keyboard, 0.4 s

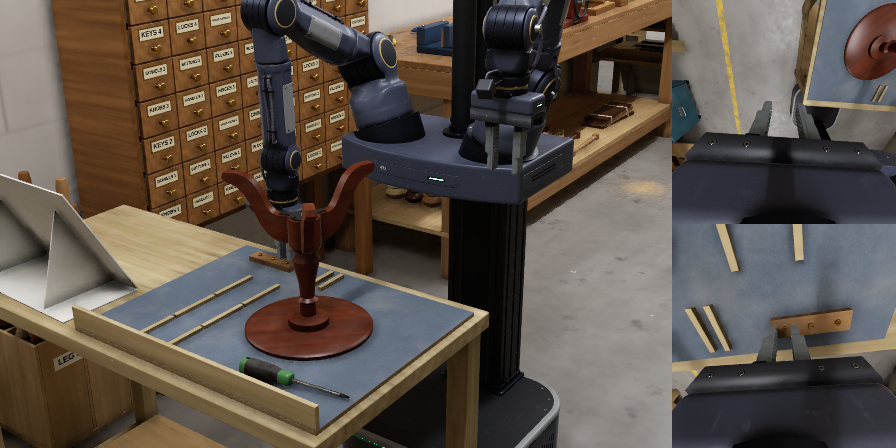R -135 803 1847, 0 100 0, -75 0 66, 19. L 265 469 1427, 0 100 0, -78 0 62, 34. Base. Camera 848, -1 37 93, 100 3 0

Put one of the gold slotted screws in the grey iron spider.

R> f11 i1
